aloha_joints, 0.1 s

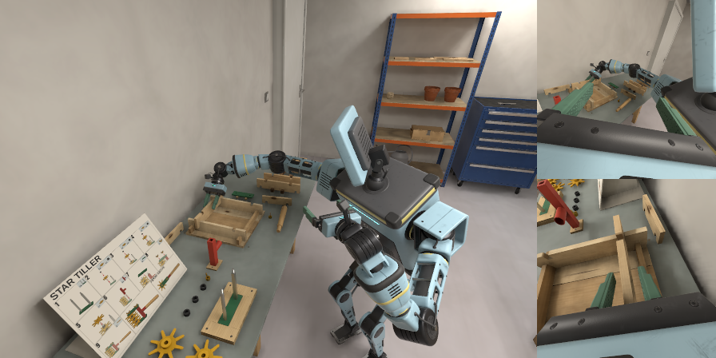R joints -48 117 59 40 -19 65 -83, 632 -589 90, 58 50 -64, 65 -76 0, 40. L joints 100 28 -23 102 -56 72 -26, 453 69 407, -18 -98 -7, -98 19 -3, 110. Torso joints 341. Base. Camera 977 642 927, -43 -76 -48, -87 50 -1
[1.747, 0.484, -0.406, 1.780, -0.976, 1.254, -0.461, 1.00, -0.842, 2.043, 1.027, 0.706, -0.335, 1.139, -1.448, 0.36, 0.341, 0.000, 0.000, 0.000]

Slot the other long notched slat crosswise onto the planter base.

[1.747, 0.484, -0.405, 1.781, -0.975, 1.254, -0.461, 1.00, -0.792, 2.038, 1.012, 0.718, -0.359, 1.154, -1.417, 0.36, 0.342, 0.000, 0.000, 0.000]
